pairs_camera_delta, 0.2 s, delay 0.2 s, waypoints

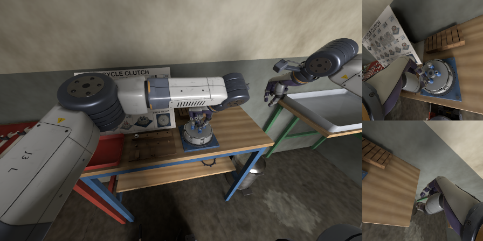R 368 -81 529, 0 76 66, 3 -65 76, 10, tips 15 29 124, 15 64 125, 6 44 74, -10 40 66, -21 39 60. L 83 10 528, 0 76 65, 61 51 -60, 1, tips 15 -35 124, 16 -57 126, 7 -45 63, -10 -43 56, -22 -42 50. Base. Camera 1308, 0 -76 -65

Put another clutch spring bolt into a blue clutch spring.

R: position x=+0 y=+0 z=+0 rotation rx=+0.0 ry=-0.2 rz=-0.2 grip=-1 thumb thumb_x=+0 thumb_y=+1 thumb_z=-1 index index_x=+0 index_y=+0 index_z=+0 middle middle_x=+0 middle_y=+0 middle_z=+0 ring ring_x=+0 ring_y=+0 ring_z=+0 little little_x=+0 little_y=+0 little_z=+0 | L: position x=+0 y=+2 z=+4 rotation rx=+0.9 ry=-0.6 rz=+0.1 grip=-1 thumb thumb_x=+2 thumb_y=-12 thumb_z=-4 index index_x=+2 index_y=+12 index_z=-4 middle middle_x=+0 middle_y=+0 middle_z=+0 ring ring_x=+0 ring_y=+0 ring_z=+0 little little_x=+1 little_y=+1 little_z=+1 | base forward=-1 left=+0 turn_left=+0.0
